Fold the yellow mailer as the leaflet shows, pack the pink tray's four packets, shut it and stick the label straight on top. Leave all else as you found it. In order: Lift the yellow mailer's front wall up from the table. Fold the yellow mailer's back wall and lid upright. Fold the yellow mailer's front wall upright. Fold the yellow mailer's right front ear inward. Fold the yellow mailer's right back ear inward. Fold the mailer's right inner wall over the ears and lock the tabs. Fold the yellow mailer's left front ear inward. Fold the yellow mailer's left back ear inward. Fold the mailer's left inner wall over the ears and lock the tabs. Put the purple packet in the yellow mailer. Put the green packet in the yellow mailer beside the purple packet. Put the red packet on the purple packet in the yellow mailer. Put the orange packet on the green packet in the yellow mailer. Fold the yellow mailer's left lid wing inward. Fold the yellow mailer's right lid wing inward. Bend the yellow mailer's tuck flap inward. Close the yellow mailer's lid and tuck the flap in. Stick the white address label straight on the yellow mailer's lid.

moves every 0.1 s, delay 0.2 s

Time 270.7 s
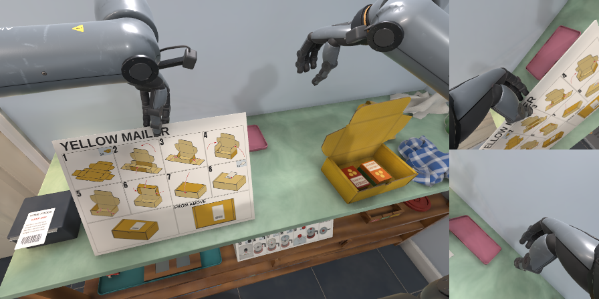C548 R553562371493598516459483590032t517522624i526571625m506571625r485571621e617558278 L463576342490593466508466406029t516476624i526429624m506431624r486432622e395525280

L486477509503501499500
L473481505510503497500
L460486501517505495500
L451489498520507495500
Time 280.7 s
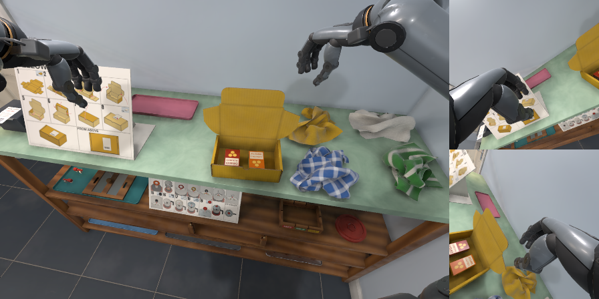C548 R554562371493599516459483590032t517522624i526571625m506571625r485571621e618558277 L428561348501599514491514401032t516477624i526430624m506429624r485429621e375527241

B505502440
R499499500 B505502447
L498500500 B505502454
R498500500 B504503462
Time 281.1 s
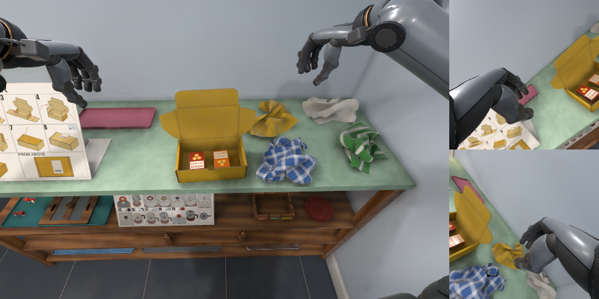C548 R553562371493598516459483590032t517522624i526571625m506571625r485571621e616558279 L428561348501599514491514401032t516477624i526430624m506429624r485429621e374527239

B503503470
B502503479
R499499499 L499499498 B502503489
R498499500
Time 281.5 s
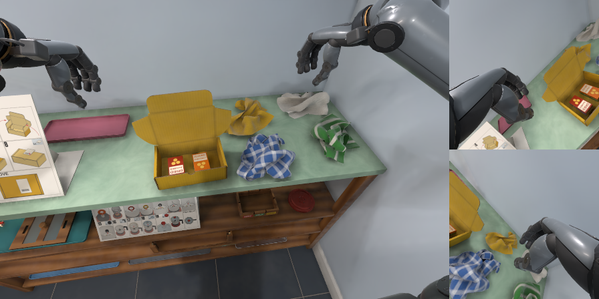C548 R553562371493599515459483590032t517522624i526571625m506571625r485571621e617558278 L428561347501599514491514401032t516477624i526430624m506429624r485429621e374527240

hold
hold
hold
hold
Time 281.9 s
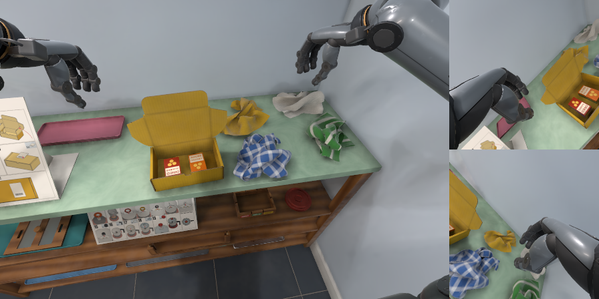C548 R553562371493599516459483590032t517522624i526571625m506571625r485571621e617558277 L428561347501599514491514401032t516477624i526430624m506429624r485429621e375527241

R482520492499497500500 L497523501503510499500 B500500500
R462540485498494499500 L493547503506520497500
R452549482498493498500 L489559504506524496500
R452547483498494498500 L489557505506524496500
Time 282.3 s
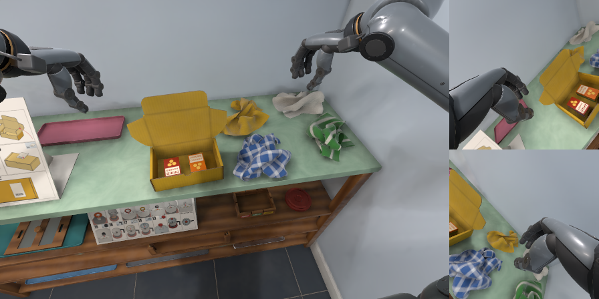C548 R548568369492599514456484589032t517522624i526571625m506571625r485571621e616559278 L427567348503599516481516403032t516477624i526430624m506429624r485429621e373528240

R457545484498494499500 L491554505507522496500
R462542485498494500500 L492550504506520496500
R463539485498494500500 L492548504506519497500
R462538485498494499500 L492546504506519498500e497531517
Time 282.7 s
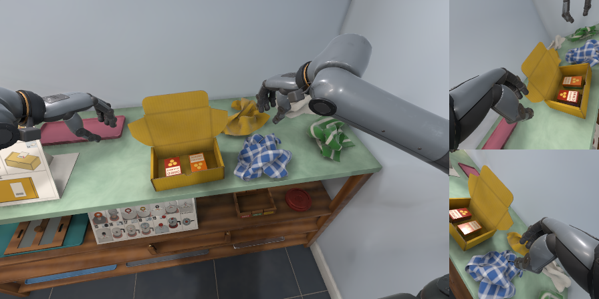C548 R529588363494599511448488585032t517522624i526571625m506571625r485571621e614568282 L424591350516596521451527417032t516477624i526430624m506429624r485429621e372533238

R462537486498495499500 L492544505506519498500e497542515
R464531489498496499500 L493537507505517497500e500540517
R464525492497498498500 L493526514504514498500
R456522495495501497500 L491514528502510499500
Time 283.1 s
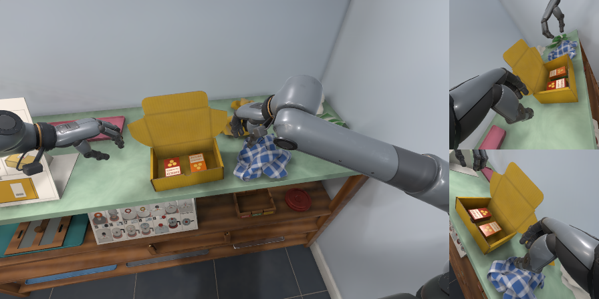C548 R511606357495600507441492580032t517522624i526571625m506571625r485571621e604581289 L421612353527593523430536438032t516477624i526430624m506429624r485429621e372550246

R448520497493503495500 L489506539500507500500
R444517498492504494500 L488502543500506501500
R448515499492504494500 L491501538500506501500
R463513502494504496500 L502499524e515505527
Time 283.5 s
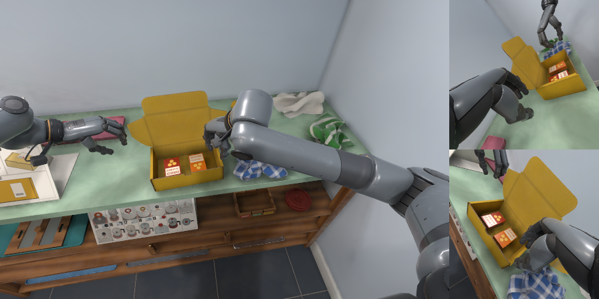C548 R490615355502600497444504583032t517522624i526571625m506571625r485571621e585587302 L417616367531593521423538448032t516477624i526430624m506429624r485429621e378562261

R480514508494505497500 L512498512e507498512
R491521518491509495500 L519498506e503498505
R496526525490511494500 L520499505e503499504
R497524520493508496500 L511501503
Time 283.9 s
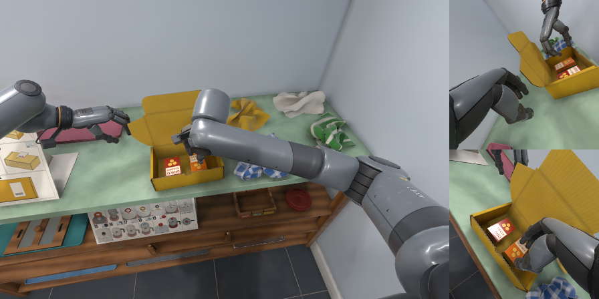C548 R479620358507599487450515585032t517522624i526571625m506571625r485571621e572588308 L420615374532593520422537451032t516477624i526430624m506429624r485429621e382563269

R498518510497504498500
R500514503 L500500497
R501511500 L503498492
L507498484
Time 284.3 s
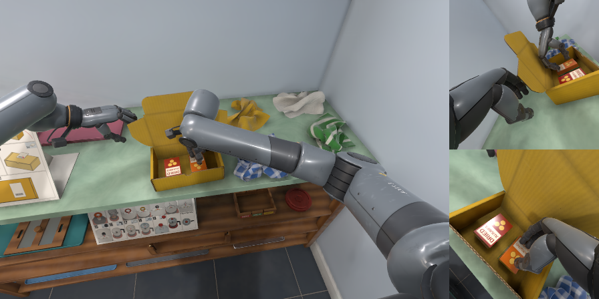C548 R478629364511597476460526588032t517522624i526571625m506571625r485570621e563588310 L424616375531593520422537450032t516477624i526430624m506429624r485429621e383563270

R502508499r500501500 L509501478501500499500
R502508499498500499500i500502501 L511504474502500496500
Rr500503500 L514506475503500494500i500500501
Rr500504500 L520505481504498494500i500500501e492500482
